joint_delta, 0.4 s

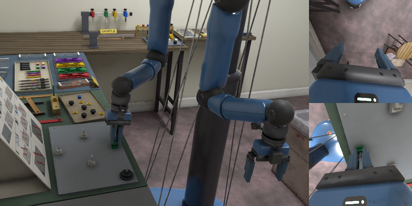R joints -38 -6 101 0 -84 137, 365 3 838, 15 11 -98, 98 -17 13, 15. L joints 90 -10 123 0 -113 -20, 80 499 938, 0 0 -100, -94 34 0, 94. Torso joints 771. Base. Camera 835 1075 1604, -46 -77 -45, -88 48 7

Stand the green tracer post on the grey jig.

R500555442498420500495 L500499501500500500500 B500500500
